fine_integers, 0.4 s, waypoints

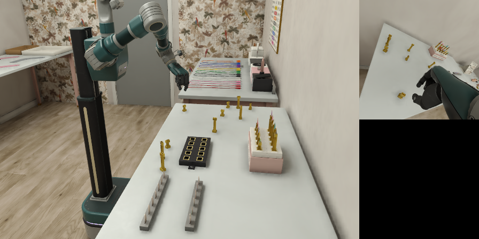R 437 6 131, 5 -4 -100, 83 -55 6, 9, tips 15 29 124, 15 64 126, 6 43 74, -10 40 67, -22 39 59. Base. Camera 687 -1475 579, -17 91 -39, 98 17 -2
43670,574,13141,27144,14640,370,918,1520,2928,12415,1528,6363,12562,612,4329,7394,-1003,4041,6656,-2153,3944,5926,0,0,0

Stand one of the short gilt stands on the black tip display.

44161,529,6109,27165,14312,439,983,1533,2862,12472,1507,6423,12570,605,4317,7389,-1006,4046,6670,-2130,3944,5927,2,3,0
